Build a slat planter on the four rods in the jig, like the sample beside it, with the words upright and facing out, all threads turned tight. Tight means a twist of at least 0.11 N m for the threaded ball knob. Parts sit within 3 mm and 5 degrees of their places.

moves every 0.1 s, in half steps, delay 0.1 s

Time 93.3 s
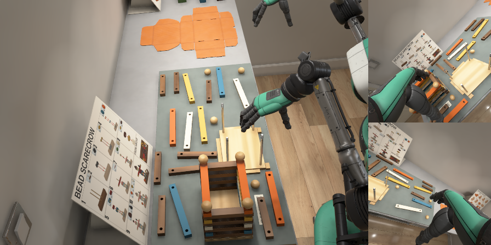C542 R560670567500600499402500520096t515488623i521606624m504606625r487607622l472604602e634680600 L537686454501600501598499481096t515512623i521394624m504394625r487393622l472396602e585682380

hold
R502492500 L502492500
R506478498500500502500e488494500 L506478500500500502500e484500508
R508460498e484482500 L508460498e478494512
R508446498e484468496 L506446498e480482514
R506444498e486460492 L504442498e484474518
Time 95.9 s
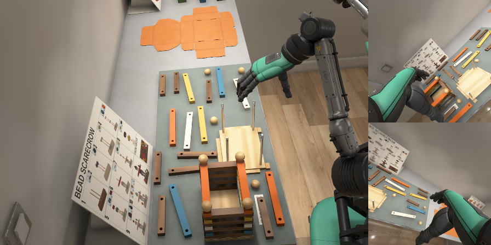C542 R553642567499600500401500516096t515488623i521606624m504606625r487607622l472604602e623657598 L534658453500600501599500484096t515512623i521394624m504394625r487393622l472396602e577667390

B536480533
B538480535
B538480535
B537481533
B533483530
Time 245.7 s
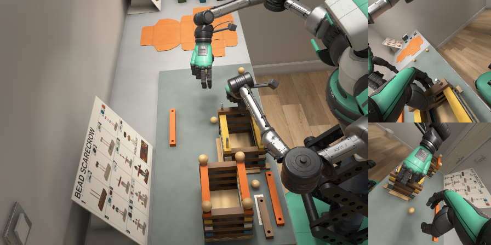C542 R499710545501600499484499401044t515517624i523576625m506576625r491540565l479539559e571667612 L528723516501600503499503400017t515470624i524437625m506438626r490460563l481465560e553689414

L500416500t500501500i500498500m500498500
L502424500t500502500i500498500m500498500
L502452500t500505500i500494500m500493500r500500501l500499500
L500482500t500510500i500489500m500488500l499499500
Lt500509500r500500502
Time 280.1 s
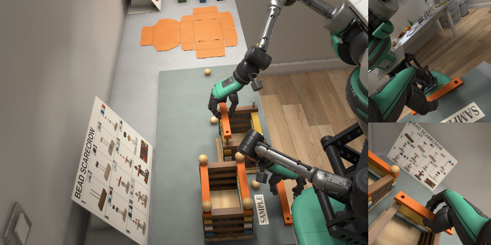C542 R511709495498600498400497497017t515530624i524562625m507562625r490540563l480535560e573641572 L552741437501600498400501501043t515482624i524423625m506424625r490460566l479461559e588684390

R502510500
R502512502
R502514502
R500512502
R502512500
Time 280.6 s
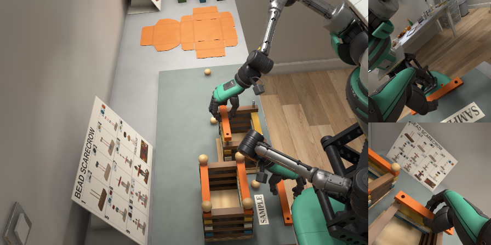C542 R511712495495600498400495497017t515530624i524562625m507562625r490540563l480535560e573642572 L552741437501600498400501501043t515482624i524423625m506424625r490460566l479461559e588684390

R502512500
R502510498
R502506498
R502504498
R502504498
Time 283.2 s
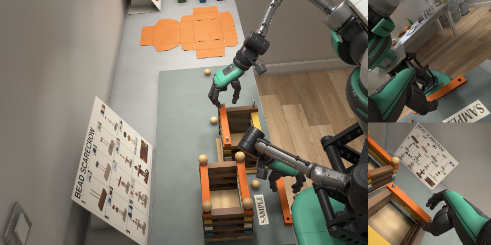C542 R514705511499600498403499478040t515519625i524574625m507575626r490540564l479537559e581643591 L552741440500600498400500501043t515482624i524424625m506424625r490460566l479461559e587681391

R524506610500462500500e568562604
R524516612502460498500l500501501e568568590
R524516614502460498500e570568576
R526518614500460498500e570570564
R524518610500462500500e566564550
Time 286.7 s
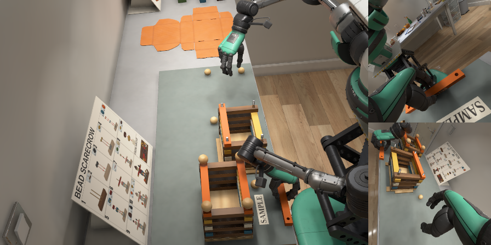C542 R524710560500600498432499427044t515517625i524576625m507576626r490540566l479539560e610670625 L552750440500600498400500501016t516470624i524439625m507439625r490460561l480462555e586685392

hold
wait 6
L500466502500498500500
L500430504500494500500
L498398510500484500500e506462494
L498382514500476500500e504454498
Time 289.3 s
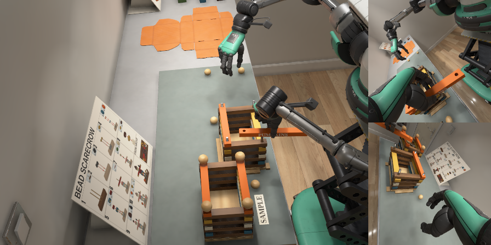C542 R524710560500600498432499427044t515517625i524576625m507576626r490540566l479539560e610670625 L545704467503600500497500400016t515470624i524439625m506439625r490460561l480463556e597668385

L490498546502426502500e508474502
L490500546502426502500
L490500546500426502500
L490506544500426502500
L488508546500426502500e472450542
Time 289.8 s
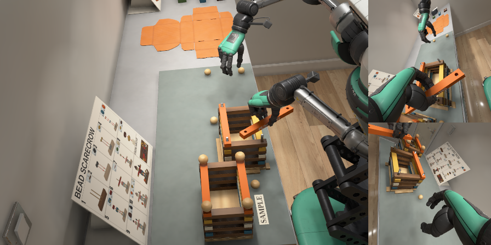C542 R524710560500600498432499427044t515517625i524576625m507576626r490540566l479539560e610669624 L542703479503600501558499419016t515470624i524439625m506439625r490460561l480463556e598661386

L488510546500424500500e466444552
L490508546500424500500e460440570
L490508546500424502500
L490510542500428502500
L492516534500444502500
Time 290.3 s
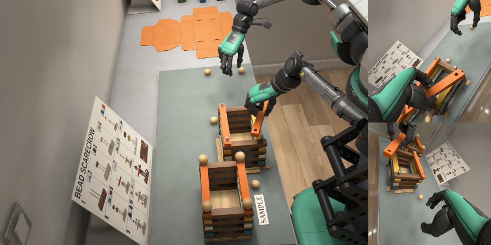C542 R524710560500600498432499427044t515517625i524576625m507576626r490540566l479539560e610670625 L539705490502600502596499471016t515470624i524439625m506439625r490460561l480463556e588648401

L496522522500462500500
R500500498 L498518510500480500500
hold
hold
hold
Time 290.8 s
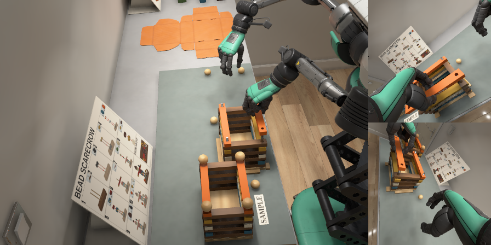C542 R524710560500600498432499427044t515517625i524576625m507576626r490540566l479539560e610670624 L538709495500600502600500501016t515470624i524439625m506439625r490460561l480463556e582644413

hold
L502504500500500504500
L502508500500500506500
L504512500500500508500
L502512500e500496502
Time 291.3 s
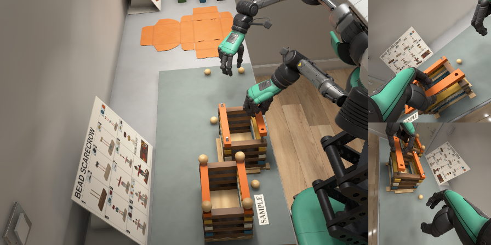C542 R524710560500600498432499427044t515517625i524576625m507576626r490540566l479539560e610670624 L538711495497600501600503501016t515470624i524439625m506439625r490460561l480463556e582644413

L502512500
L500510500
L502512500
L502512500
L502512500
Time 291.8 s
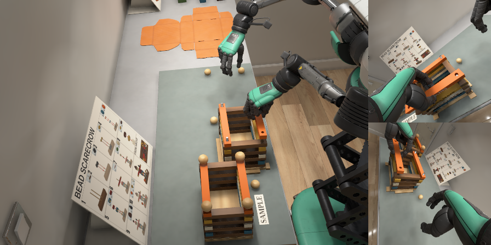C542 R524710560500600498432499427044t515517625i524576625m507576626r490540566l479539560e610669624 L538713495496600501600504501016t515470624i524439625m506439625r490460561l480463556e582644413

L502512500
L502508500
L502504498
L502504498
L502506500
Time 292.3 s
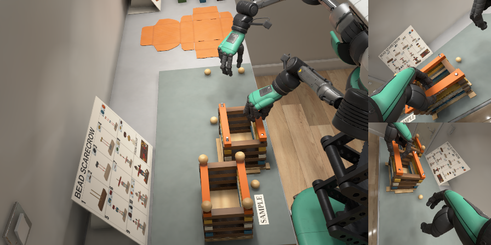C542 R524710560500600498432499427044t515517625i524576625m507576626r490540566l479539560e610669624 L538716495496600501600504501016t515470624i524439626m506439625r490460561l480463556e581645414

L500508500500500498500
L500510500500500496500
L498512500500500494500
L498510500500500494500
L500506500
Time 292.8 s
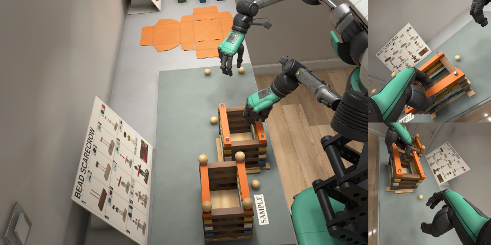C542 R524710560500600498432499427044t515517625i524576625m507576626r490540566l479539560e610669624 L538718495499600502600501501016t515470624i524439626m506439625r490460561l480463556e580646414

L500502500
hold
hold
R488514526500516500500t500497500i500503500m499503500 Lt501485496i499508498m500508497l500501500
R476530556500534500500 L500498500t500497500i500501500m500501500l499500500
R464544584500550500500 L500496500t500501500i500499500m500499500l500499500
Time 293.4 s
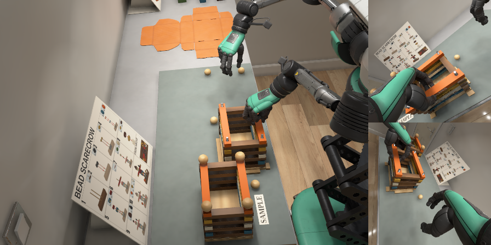C542 R523711562500600498429499429045t515517625i524577625m507577626r490540566l479539560e610670625 L538719495500600502600500501017t515470624i524439626m506439625r490460561l480463556e580647414

R458550596500558500500 L500492500t500501500i500498500m500498500l501500500
R454556602502562500500 L500474498t500501499i500498499m500498499l501500500
R454556602502562500500 L500454488t500502500i500498500m500498500e520484482
R454556602502562502500 L494446438t500506500i500493500m500492500r500500502l500499501e546490440
R454554602502564502500 L488450388t500511500i500488500m500487500r500500503l500500501e570510400
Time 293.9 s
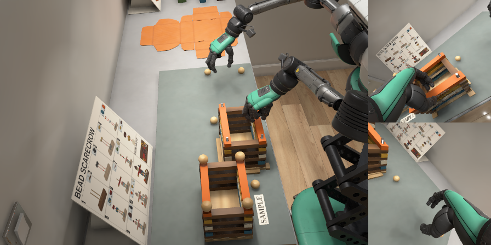C542 R513724585500600498404500471050t515514625i524579625m506579626r490540566l479539560e614675626 L538714494500600501600500501022t515473624i524436625m506436625r490460561l480463556e581645412

R454554602502564502500 L486458364500498498500t500508500r500499503l500500501e580530388
R456552598502562500500 L486466368r500499503l500500501e580540400
R462544584502552500500e468504490 L486474376r500500502e578544416
R472534562502538502500 L486480380r500500502l500499501e576550428
R486520534502520502500 L486486378e574556438
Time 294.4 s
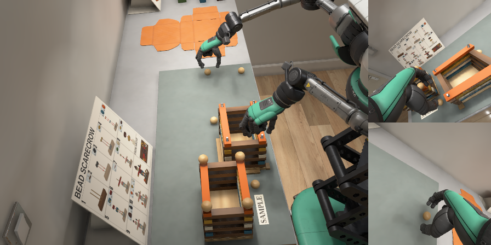C542 R501737610499600498403500523050t515514625i524579625m506579626r490540566l479539560e608675625 L535704464501600502600499502044t515483625i524424625m506424625r490460565l479462557e601652388

L486492374500498500500l500499501e572560448
L488494374e568560458
R500498498500500500500 L488496374l500499501e564554468
L486498376
L486500376498498500500
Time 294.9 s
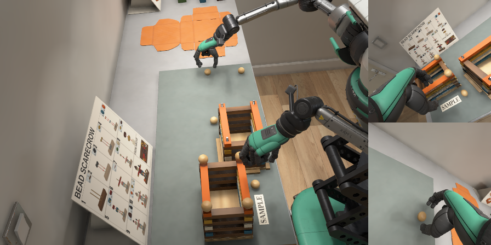C542 R500739614499600498405499532050t515514625i524579625m506579626r490540566l479539560e606676624 L531702429501600503600499502044t515483625i524424625m506423625r490460566l478461559e622669374

L486506376
L486510380
L490514400
L492512428
L496506462
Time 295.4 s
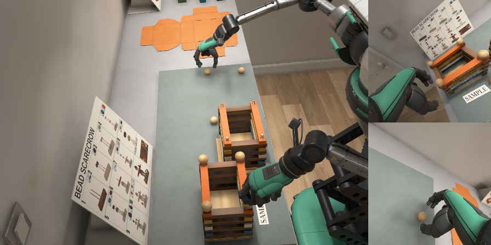C542 R500739614499600498405499532050t515514625i524579625m506579626r490540566l479539560e606676624 L529704402501600502600499503044t515483625i524424625m506423625r490460566l478461559e629677372

hold
hold
hold
R500514500t500504500i500497500m500496500
R500528500t500506500i500495500m500494500
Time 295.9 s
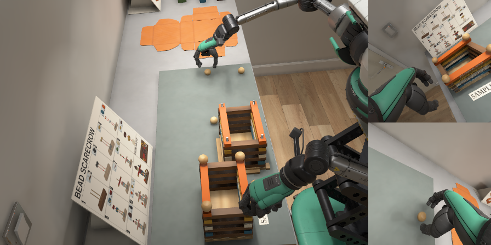C542 R499739615499600498405499532050t515514625i524579625m506579626r490540566l479539560e606676624 L528705397501600502600499503044t515483625i524424625m506423625r490460566l478461559e630678372

R500538500t500506500i500495500 L500500500
R500534500t500505500i500495500m500494500
R500528500t500505500i500495500m500494500
R500518500t500505499i500495500m500494499
R500508500t500505499i500495500m500494499
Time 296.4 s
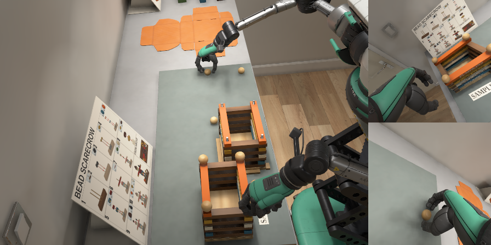C542 R499748614499600498405499532033t515523625i524571625m506569626r490540566l479539560e604677623 L528705397501600502600499503044t515483625i524424625m506423625r490460566l478461559e630678372

Rt500505500i500495500m500494500
Ri500495500
R500500500t500498500i500495500m500501500
Rt500502499i500499500m500498499
Rt500509498i499498499m500495498r500500499l500500499
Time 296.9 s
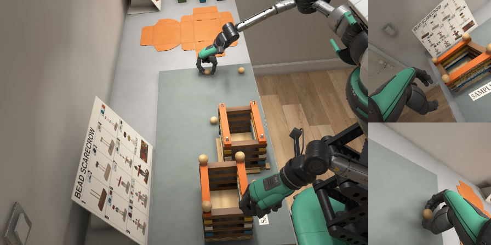C542 R499748614499600498405499532025t515525625i524565626m506565626r490540566l479539560e604677623 L528705397501600502600499503044t515483625i524424625m506423625r490460566l478461559e630678372

Rt501515497i499497499m500493498r500500497l501500497
Rt501512498m500495499
Rt501512498i500495499m500494498r500500497l501501497
Rm500493497r500500497l501501497
Rt500511497i499494498
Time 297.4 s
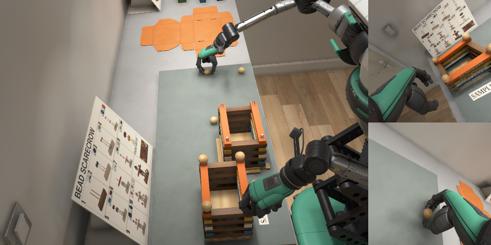C542 R499748615499600498405499532023t515527624i524565626m506565626r490540563l479539557e604677623 L528705397501600502600499503044t515483625i524424625m506423625r490460566l478461559e630678372

Rt500512497r500500497l500500498
Rr500501497l500500498
R502496498l500500498
R506478486500492500500r500501498l500501498
R510456468500480500500
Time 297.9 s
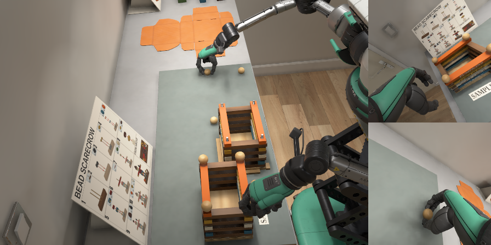C542 R499748614499600498405499532023t515527625i524565625m506564625r490541559l479540553e604677623 L528705397501600502600499503044t515483625i524424625m506423625r490460566l478461559e630678372

R518446434500462500500
R526450404500444500500r500501499l500501499
R530454388500434500500t501514496m500493497
R532456384500432500500t501516495i499493498m500492497
R532458384498430498500r499501499
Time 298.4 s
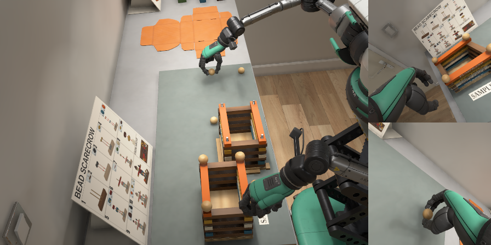C542 R505736594499600499401499490022t515527624i524565625m506564625r490542557l478542551e609677625 L528705397501600502600499503044t515483625i524424625m506423625r490460566l478461559e630678372

R532458384498430498500
R532456382498430500500t501515496r500501499
R532456382498430500500
R532456382498432498500e458478482
R532458382500432498500e448474474
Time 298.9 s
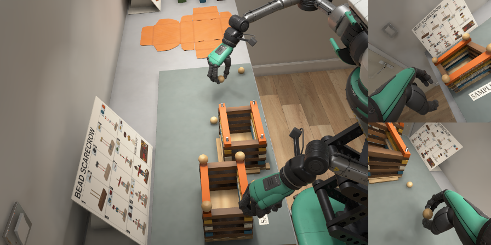C542 R513726567499600499420498440022t515527624i524565625m506564625r490543556l478542551e605675624 L528705397501600502600499503044t515483625i524424625m506423625r490460566l478461559e630678372

R532458382500430500500e442474468
R532458382498430500500e436478460
R530456384498432498500e432476452
R530458384498432498500
R532458382498432500500
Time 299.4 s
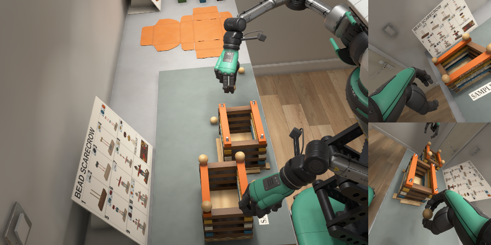C542 R521715538500600499468499405022t515527624i524565625m506564625r490543556l478542551e590669615 L528705397501600502600499503044t515483625i524424625m506423625r490460566l478461559e630678372

R532462382500430500500
R532470382500430500500e426484410
R532478380500430498500e428488396
R534486378498430500500e432494384
R534490378498428500500e438502370
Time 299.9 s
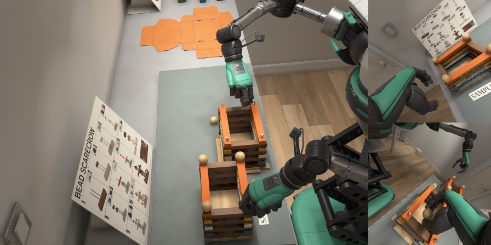C542 R529707508500600500529499404022t515527624i524565625m506564625r490543556l478542551e572665593 L528705397501600502600499503044t515483625i524424625m506423625r490460566l478461559e630678372

R534494378500428500500e452502360
R534498380500430500500e464508350
R528510404500444500500e480510374
R518518436500462500500
R508516470500482500500
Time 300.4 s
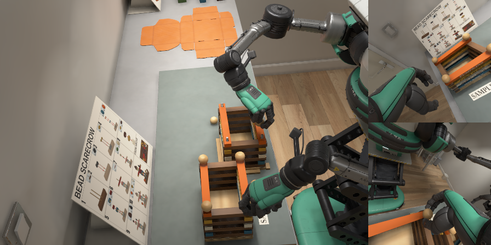C542 R538706478501600500578499438022t515527624i524565625m506564625r490543556l478542551e561666559 L528705397501600502600499503044t515483625i524424625m506423625r490460566l478461559e630678372

hold
R500500502498500502500
hold
hold
hold
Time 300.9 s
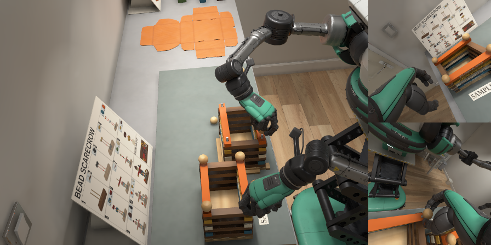C542 R539708474501600499583499444022t515527624i524565625m506564625r490543556l478542551e561667554 L528705397501600502600499503044t515483625i524424625m506423625r490460566l478461559e630678372

R500502500
R500508500
R500510500
R500508500
R500504500
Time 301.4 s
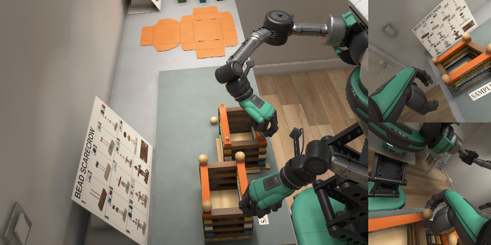C542 R538709474500600499583499444022t515527624i524565625m506564625r490543556l478542551e560668554 L528705397501600502600499503044t515483625i524424625m506423625r490460566l478461559e630678372

R500504500
hold
R500502502
hold
R500502500
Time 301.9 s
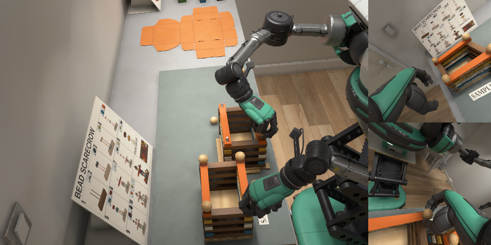C542 R538711474500600499583499444022t515527624i524565625m506564625r490543556l478542551e560669554 L528705397501600502600499503044t515483625i524424625m506423625r490460566l478461559e630678372

hold
R502500500
hold
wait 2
R500502500
R500504500
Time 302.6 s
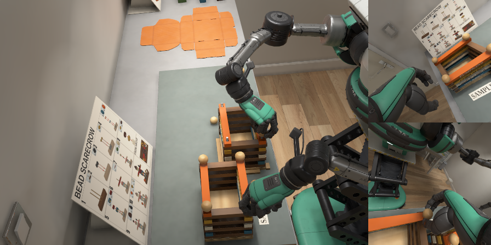C542 R538711474500600499583499444022t515527624i524565625m506564625r490543556l478542551e560669554 L528705397501600502600499503044t515483625i524424625m506423625r490460566l478461559e630678372

R500508500
R500508500
R500506500
R500504500
hold
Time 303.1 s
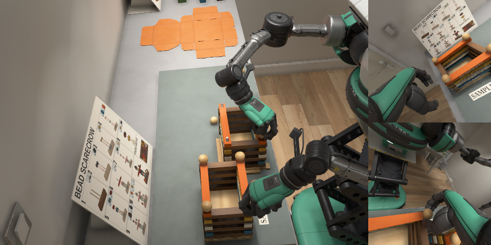C542 R538712474501600499583499444022t515527624i524565625m506564625r490543556l478542551e560670554 L528705397501600502600499503044t515483625i524424625m506423625r490460566l478461559e630678372

hold
R500500502
hold
R500500502500502500500
R500500502500524500500
R500500502500552500500t500514497e504486556
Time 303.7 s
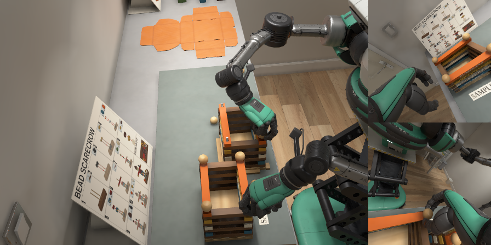C542 R538713474500600499580499440022t515527624i524565625m506564625r490543556l478542551e560670556 L528705397501600502600499503044t515483625i524424625m506423625r490460566l478461559e630678372

R500500502500584500500
R500502502500608500500e522456594
R500500502500618500500
R500500502500616500500e542414558
R502500500498606500500
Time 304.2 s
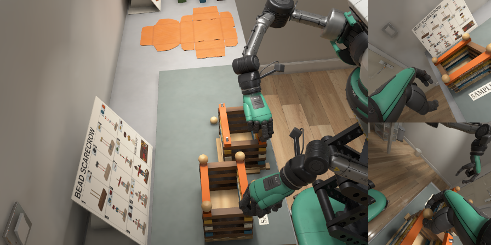C542 R538713474500600500514500401022t515528624i524565625m506564625r490543556l478542551e564661573 L528705397501600502600499503044t515483625i524424625m506423625r490460566l478461559e630678372

R502500500498598500500e558380492
R502502500498592500500
R502502500500592500500e590360412
R502500500502592500500
R502500500502596500500t503513497i499494499
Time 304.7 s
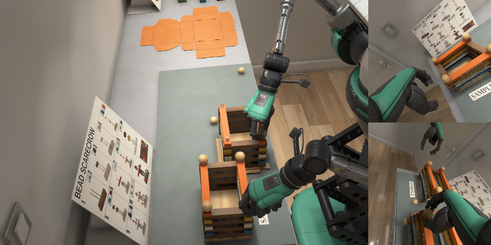C542 R539713474501600498430499429022t514528624i524565625m506565625r490543556l478542551e585626562 L528705397501600502600499503044t515483625i524424625m506423625r490460566l478461559e630678372

R502502502502604500500e576446386
R502502500502614502500e522492418
R502502498500620502500e468530446
R500502498500622502500e434558454
R500500496500622500500e418580452
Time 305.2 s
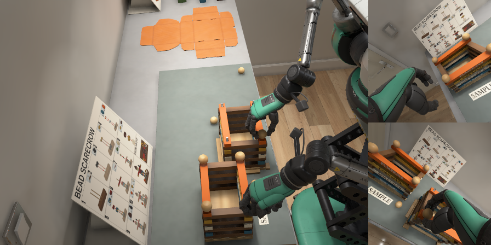C542 R539713474499600497402500518022t515527625i524565625m506564625r490543556l478542551e588625542 L528705397501600502600499503044t515483625i524424625m506423625r490460566l478461559e630678372

R502500496502624498500e414602448
R502500496502624498500e420618450
R502500498502620498500e432628450
R502500498502606498500e452618456
R502502500502584498500
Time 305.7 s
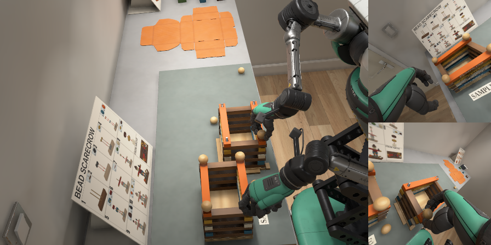C542 R539713474499600498458501591022t515527625i524565625m506564625r490543556l478542551e572647533 L528705397501600502600499503044t515483625i524424625m506423625r490460566l478461559e630678372

R504500502500548498500e498526476
Rt503514496
R502500500
hold
hold
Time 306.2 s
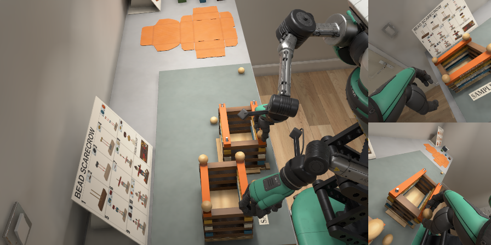C542 R539713474499600499486501599022t516527624i524565626m506564625r490543556l478542551e570655527 L528705397501600502600499503044t515483625i524424625m506423625r490460566l478461559e630678372

hold
hold
R502502502
hold
hold
R502502500500498500500t500513497m500494498
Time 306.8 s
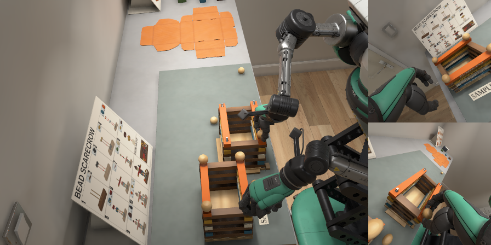C542 R539713474499600499485501599022t517527624i524565626m506563625r490543556l478542551e570656528 L528705397501600502600499503044t515483625i524424625m506423625r490460566l478461559e630678372

R502500500500492500500t500506499i500498499m500497499
R500500500500474500500t500499500i500501500m500501500e492502516
R498500500500454500500t500499500e482514530
R498498500500424500500t500498500i500501500m500502500
R498500500500400500500t500498500i500502500m500502500
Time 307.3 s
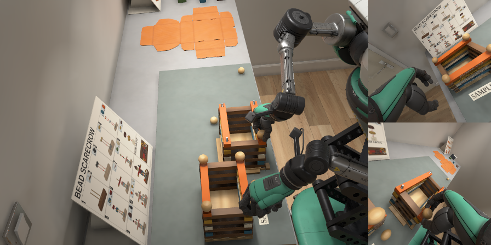C542 R539714474500600499455501589025t517525625i524566626m506565625r490543556l478542551e567657533 L528705397501600502600499503044t515483625i524424625m506423625r490460566l478461559e630679372

R500496500500388500500t500496500i500504500m500504500e484486584
R502498500500386500500t499495500i500506500m500507500r500500503l500499504
R502498500500386500500t499497500m500505500r500499504l500499503
R500500502500386500500t498499500r500498507l501498506
R500500502500386500500r500499504l500499503
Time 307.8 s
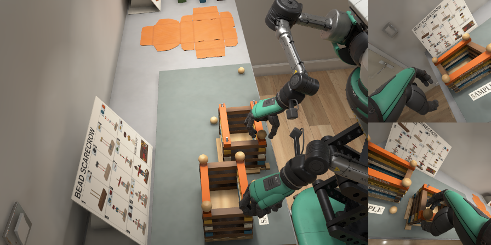C542 R539713474500600499402500521036t516521625i524572626m506572625r490542559l478541554e564655551 L528705397501600502600499503044t515483625i524424625m506423625r490460566l478461559e630678372

R500500502498386500500r499501503l500500503
R500500500498386498500r500500502l500500502
R500500502498386498500r500500502e506546576
R500500500498390500500
R498500500498396500500r500499501l501500501
